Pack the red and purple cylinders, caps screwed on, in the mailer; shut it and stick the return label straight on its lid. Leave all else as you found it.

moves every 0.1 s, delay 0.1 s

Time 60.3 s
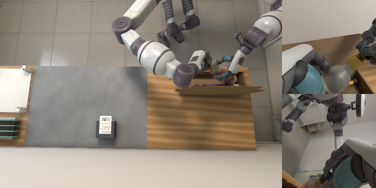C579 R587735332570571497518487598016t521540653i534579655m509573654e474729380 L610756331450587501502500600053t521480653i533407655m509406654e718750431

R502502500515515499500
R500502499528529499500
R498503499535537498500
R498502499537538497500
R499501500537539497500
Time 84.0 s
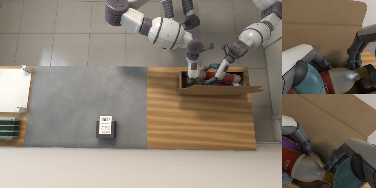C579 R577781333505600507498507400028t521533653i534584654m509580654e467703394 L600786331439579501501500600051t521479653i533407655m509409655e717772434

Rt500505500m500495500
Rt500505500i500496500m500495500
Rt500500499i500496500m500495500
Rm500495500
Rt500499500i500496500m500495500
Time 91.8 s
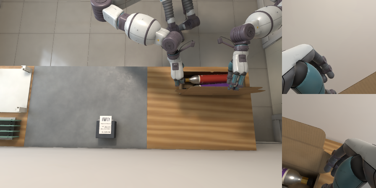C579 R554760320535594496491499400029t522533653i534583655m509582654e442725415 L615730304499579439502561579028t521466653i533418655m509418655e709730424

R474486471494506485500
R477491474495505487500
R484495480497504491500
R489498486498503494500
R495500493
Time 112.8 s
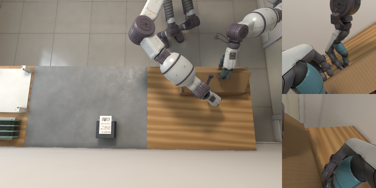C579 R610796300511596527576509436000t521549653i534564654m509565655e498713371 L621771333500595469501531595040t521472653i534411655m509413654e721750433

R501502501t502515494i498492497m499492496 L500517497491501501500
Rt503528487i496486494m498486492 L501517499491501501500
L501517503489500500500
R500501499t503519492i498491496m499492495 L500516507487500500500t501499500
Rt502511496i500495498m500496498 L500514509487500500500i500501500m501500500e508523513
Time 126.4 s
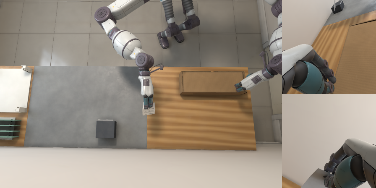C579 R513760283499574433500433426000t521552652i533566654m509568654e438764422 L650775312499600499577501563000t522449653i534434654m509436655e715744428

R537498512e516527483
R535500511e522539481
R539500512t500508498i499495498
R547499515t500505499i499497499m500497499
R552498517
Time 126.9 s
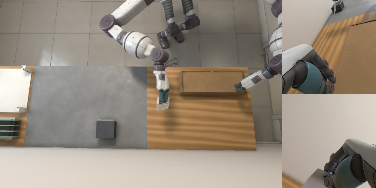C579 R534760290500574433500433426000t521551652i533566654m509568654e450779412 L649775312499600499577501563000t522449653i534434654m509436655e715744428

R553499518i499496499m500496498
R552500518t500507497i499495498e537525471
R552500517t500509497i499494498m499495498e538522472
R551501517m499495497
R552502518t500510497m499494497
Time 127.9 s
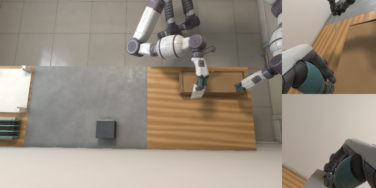C579 R589760310500574432500432426000t521552652i534565654m509568654e496801385 L650775312499600499577501563000t522449653i534434654m509436655e715744428

R551508518e549511486
R546508516e544510489
R540507514e538508492
R529506511t500508497m499495498e528506496
R519504507t500507497i498495498e518503498
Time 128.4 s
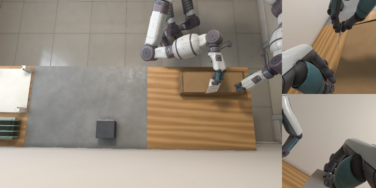C579 R612764319500574432500432426000t521552653i534566654m509568654e517806380 L650775312499600499577501563000t522449653i534434654m509436655e715744428

R510502503t499505498i499496498m499496498
Rm500496498
Rt500506498
hold
hold
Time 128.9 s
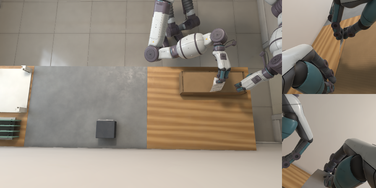C579 R616765320500574432500432426000t521551652i534566654m509568654e520806380 L650775312499600499577501563000t522449653i534434654m509436655e715744428

R500502500500501499500 L496501500
R500505500500503497500 L492502499
R500509501500506495500 L483504498
R501511502500508493500 L476506497
R501513505500507493500 L468509496
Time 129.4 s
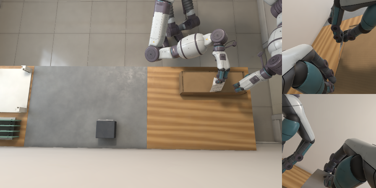C579 R616767320500574433492433426000t521551652i534566654m509568654e523810382 L645776311499600499577501563000t522449653i534434654m509436655e712745425

R500513508500505495500 L464509496e484500488
R500513511500503498500 L464509497
R500513513 L469507497
R501515513e496507506 L477506498500500500500
R500516512e494506506 L485504498
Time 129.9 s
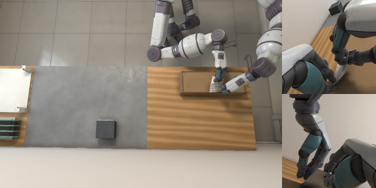C579 R616774325500574433483434427000t521551652i534566654m509568654e524816386 L627780309499600499577501563000t522449653i534434654m509436655e704746420

R500516510e494507507 L493502499
R500516509e496508508
R500512506e497506506
R500508504e498504504 L500500500
R500505502e499502502
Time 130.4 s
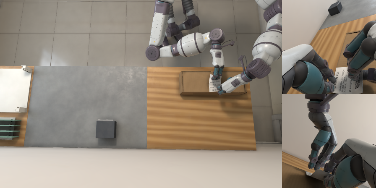C579 R616782330500574433483434427000t521551652i534566654m509568654e521819389 L625781309499600499577501563000t522449653i534434654m509436655e703746419

hold
hold
hold
R502499501500502500500e508504502
R503499502500504500500e516509504
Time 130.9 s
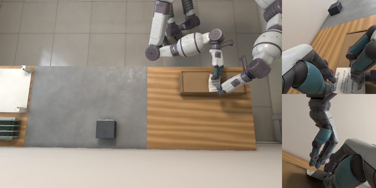C579 R616783330500574433483434427000t521551652i534566654m509568654e522820389 L625781309499600499577501563000t522449653i534434654m509436655e703746419

R504500503499505500500t500507498e519511505
R504500503499504500500t500506498e517510505
R502500502500503500500e511506504
hold
hold
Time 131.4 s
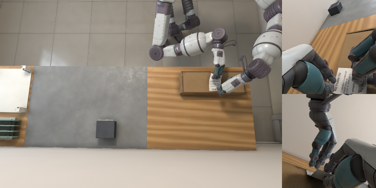C579 R617782331496574433478434429000t521551652i534566654m509568654e529823392 L625781309499600499577501563000t522449653i534434654m509436655e703746419

hold
L494502501
L488505501
L485509501
L486512501
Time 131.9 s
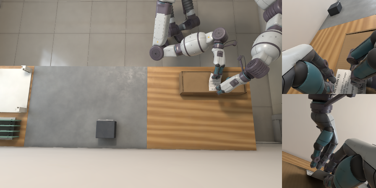C579 R617782332495574433478434429000t521551652i534566654m509568654e529823392 L621783309499600499577501563000t522449653i534434654m509436655e702747418

R500500499e502504503 L492513501
R500500498e505508506 L498511501
Re506510508 L501507500
R500501498e506509508 L501507500t501485495i498507497m499506496
Re506509509 Lt503473488i497513495m498512493
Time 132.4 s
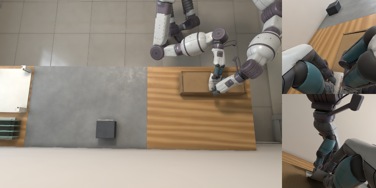C579 R617782331496574433478434429000t521551652i534565654m509568654e532827394 L618786310499600499577501563000t522449653i534435654m509437654e701749418

R500502498e506509508 L501507500t504466484i496516493m498516491
R500502498t500507498m499495498e503506505
Rt500508497m499495497 Lt505469484
Rt501510497i498495499m499494497 Li497515493
Ri498495498
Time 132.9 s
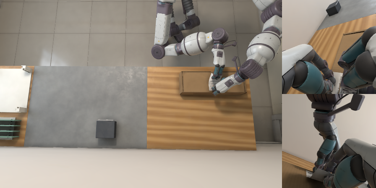C579 R617782331496574433478434429000t521551652i534565654m509567654e533829397 L618786310499600499577502563000t521444651i532436654m506440653e701749418

Rt500508498i499496499m500496498 Lm501513492
Rt500503499i500499499m500499499e503504504
R499500498t500499500i501500500m500501500e506507507
R499500497i500501500e507508508 Lt504476489i497512495m501509495
R499500497t500499500i500501500m500501500e507507507 Lt502484492i498508496m501506496
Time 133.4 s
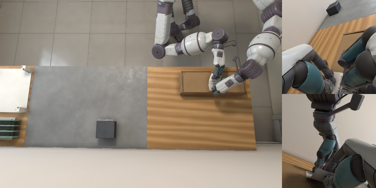C579 R617782331496574433478434429000t522551653i534566654m509568654e535831399 L618786310499600499577502563000t521443651i533436654m506440652e701749418

R499499497t500499500i500502500m500501500e504504504 Lt501491495i499505498m501502498
R500499497499500500500t500497500i500504500m500503500 Lt500497498i501501500m500499500
R500499497t499491500i500508500m500508500 Lt499504500i501498501m500497502
R499499497t499486500i500510500m500510500 Li501497501m500497502
R499499499t500485500 Lt498503500
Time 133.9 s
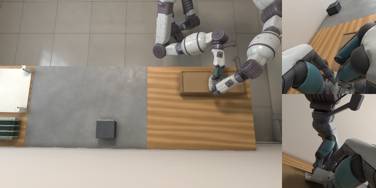C579 R617781329496573432478433429008t521545653i534572654m509574654e536832400 L618786310499600499577502563000t521447651i534436654m507438653e701749418

R500499502t500488500i500505501m500503501
R501500507t501492500e497496495 Lt499500500
R501501512i500501500e496496495
R501500516t501502501e499499499
R501501517t500506501e502502503 Li501497501
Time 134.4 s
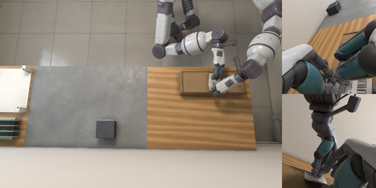C579 R616781333496573432478433429028t521530653i534579655m509579655e535831399 L618786310499600499577502563000t521449651i534436653m507437654e701749418

R498501516502499500500e500503504 Li501498501
R492499513503498500500t500504500e495502503
R481495508506495499500e486500501 L501507503500497499500i500498501
R471492505510491499500e477498501 L501507508500494499500
R463488503512488499500e472496500 L501507514501490500500i500499501m501500500
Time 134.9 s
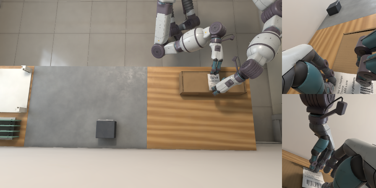C579 R611780340500577436481437424022t522536654i534579654m509579655e529832400 L618786310499600498575502566000t521449651i534435654m507436654e703749419

R460486501513487498500e471494499 L500507519502488500500t500493499i500503499m500507498e518494511
R458485500513488498500e473493499 L500507521501486500500t502480493i498509496m500515494e518492512
R457485498513490498500e477492498 L500508521501486500500t504468485i496514493m498521490
R454484496513493497500e481491497 L501507521502486500500t503475489i497511495m499517492
R452484493513496496500e484490495 L500507521502486500500t502484493i498507498m498512495
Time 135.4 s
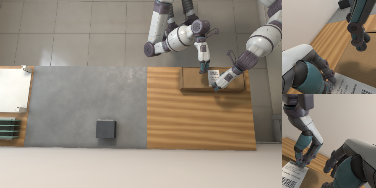C579 R590773341514589457498457410022t522536653i534579654m509579655e516828400 L618786319500600497559503581000t521445651i533437653m510437654e712744425

R450484490512498495500e483487493 L500508520502485500500t500490495i499503499m495505497
R449485489512499495500e465478491 L500508520502485500500t500498498i499500500m496501499
R450484489512499496500e445467492 L501507519502485500500t501505500i501497501m500497500
R454484490511499496500e437461497 L500507520502486500500m501497501
R464488493508499496500e447468502 L499507520501486500500m500498501
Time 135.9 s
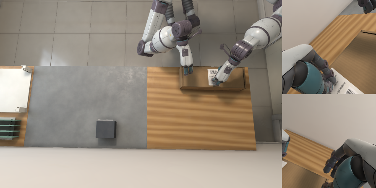C579 R565765337522595478499478402022t522536653i534579654m509579655e495815396 L618786329499600498535502594000t521447650i534435654m507436654e716741429

R477493495506500497500e462477504 L500507519501487499500
R490497497e480487502 L500507514502491499500t501488496i499505498m499506497
R497499498e493495501 L501507507502495499500t503474490i497513495m499513493
L501507498t504468485i496517492m499516490
L500506491502499499500t503479490i496513494m501510494
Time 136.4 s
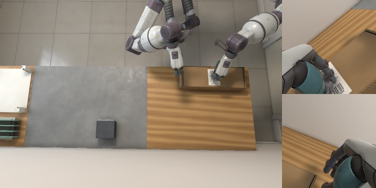C579 R556762336526596485499485401022t522536653i534579654m509579655e484809397 L618786335499600498519502598000t522441649i535435654m506440652e717740430

L500506486t501489495i497507497m499505498
L499506481t498495497i497503499m496501500
L500506479t499503501i499500501m499497502
L500506480t498509502i501496502m501494503
L501506480t498509502m500494503e492500494
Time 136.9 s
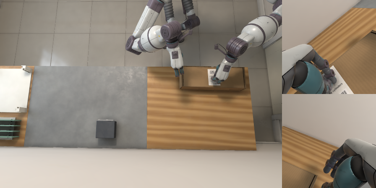C579 R556762336526596485499485401022t522536653i534579654m509579655e484809397 L617786327499600500519501598000t522442649i535437654m506441652e712740426

L501507480i501495502m500494503e489500492
L500507479i502495502e490501493
L500507479i502494502m499494502
L501506479t499505501
L501505480
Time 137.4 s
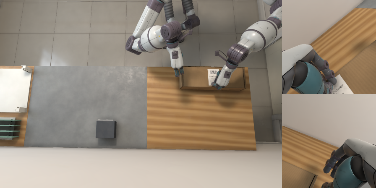C579 R556762336526596485499485401022t522536653i534579654m509579655e484809397 L617786318499600500519500598000t520447649i534438653m506437654e707740422

L501500485
L500495489t501495499i500498501m500501500
L500489495499500500500t503480493i497509496m500510495
L500487499t505468487i495516493m500516492
Lt499514504i500499501m502496502
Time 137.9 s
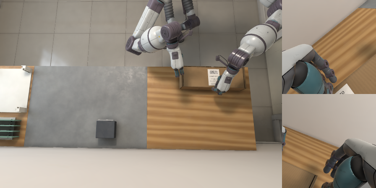C579 R556762335526596485499485401022t522536653i534579654m509579655e484809397 L618784312500600500519500598000t521443648i535436654m505438653e704739420

L500498500t499516505m504494503
Lt499514505
Lt499507502
L500500501
L500500509t500499500m501500500e506496504
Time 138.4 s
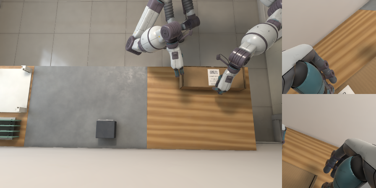C579 R556762335526596485499485401022t522536653i534579654m509579655e484809397 L618782312500600499519501598000t520454652i535434656m508435655e704738420

L501500520i499501500
L502500532500501500500t501499501i499501499
L501500541t501499501
L501501545t501498501m500501500e525499519
L501502545501501500500t501497500e522497518
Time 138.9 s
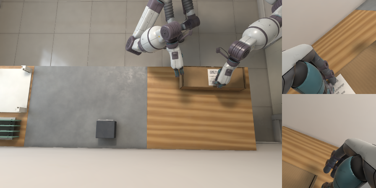C579 R556762335526596485499485401022t522536653i534579654m509579655e484809397 L618782327500600499519501598000t521453653i534435655m508435655e714738427

L501504541t501497499i499502499m500502499e519499516
L501507535501501500500t502483494i497509497m500509496e515502513
L501510523t504471487i496515494m499515492
L500510512t504469486i496516493m498515491
L500510504t503477490i498511495m498510494
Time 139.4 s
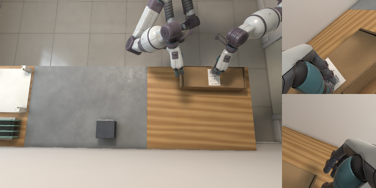C579 R556762335526596485499485401022t522536653i534579654m509579655e484809397 L618785344500600498521502598000t522447652i533438654m510438654e722739434

L500507501t502484493i499507497m496506496
L500504499t501492496i500503499m496502498
L500504498t500499498i500499500m498499500
L499503493t500503500i500497501m500497501
L499503488
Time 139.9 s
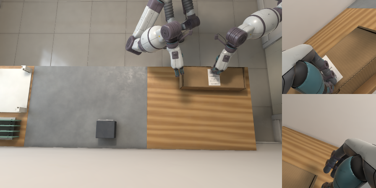C579 R556762336526596485499485401022t522536653i534579654m509579655e484809397 L618787344499600499521501598000t521449651i534439653m507438653e721740433

L499502484
L500502483m500500501
L500502482i501497501
L500502481m501500500e490498492
L499502480e490498492
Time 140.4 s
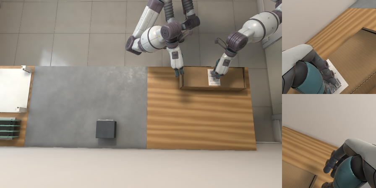C579 R556762336525596485499485401022t522536653i534579654m509579655e484809398 L618787336499600500521501598000t521451652i533438653m508437654e717740430

L499502480m501500500e490499492
L499503480t501499500
L500502480
L499502481
L500502481
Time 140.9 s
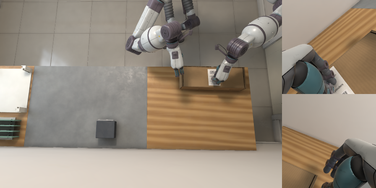C579 R556762336525596485499485401022t522536653i534579654m509579655e484809398 L618786327500600500521500598000t521451652i534438653m509437654e712740426

L500498484t501498500i501498501
L500493488
L500489493i500499501
L499488498
Lt502486495i498507497m499507497
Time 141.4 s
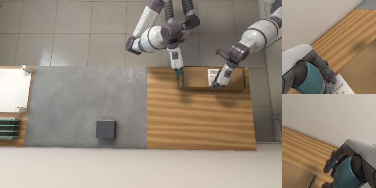C579 R556762335526596485499485401022t522536653i534579654m509579655e484809398 L618783321500600500521501598000t521450652i534436655m509437654e709738424

L500498500t503473488i496513494m499513493
Lt504470486i496515493m498514492
Lt503478490i497510495m498510494
Rt500499500i500502500m500502500 L501500500t502483493i498507497m497507496
Rt500495500i500505500m500506500 L505499502t501497497i499497500m500496500e503496502
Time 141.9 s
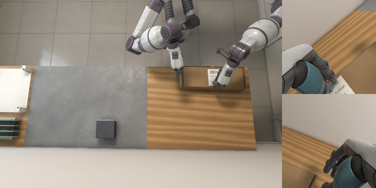C579 R556762335526596485499485401022t522536653i534579654m509579655e484809398 L618782321500600499521501598000t522446651i535438654m508439653e710738424

Rt500492500i500509500m500509500 L510498503500501500500t500521502i501479503m501477503
Rt500490500i500511500m500510500 L519496504500502500500t500537502i502465502m501464502
Rt500489500i500511500m500511500 L526494506500502500500t499536502i501474501
Rt500489500i500511500m500511500 L533493509500503500500i499481499m500482500e523497519
L538493510501503500500t500508500
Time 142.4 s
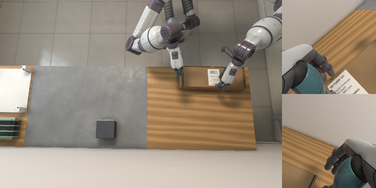C579 R556762335526596485499485401048t521524654i534592654m509592655e484809398 L627780323500600499523501597054t521479653i536407656m508404655e717737430

Rt500495500 L541492510501503500500m500498499
L541492510501504501500i499499499
L541492510500504501500t500499500e524501524
L541492510500503500500e522498524
L540492510500503500500t500499501i500501500m501501500e520498523
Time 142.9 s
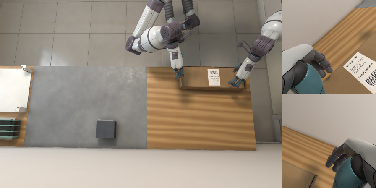C579 R556762335526596485499485401060t521518654i534598654m509598655e484809398 L648776329500600499530501595062t521484653i534401655m508401654e730738443

L540491510501503500500e518499522
L541493510501503500500e518502523
L540492509500503500500t500499500e516500522
L536493508500503500500e514500520
L530494507501503500500e510500515
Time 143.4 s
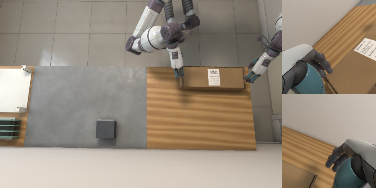C579 R556762335526596485499485401060t521518654i534598654m509598655e484809398 L669772334500600499535501594060t521483654i534402655m509402654e739738455

L521496506501502500500
L513497503
L507499502
hold
hold
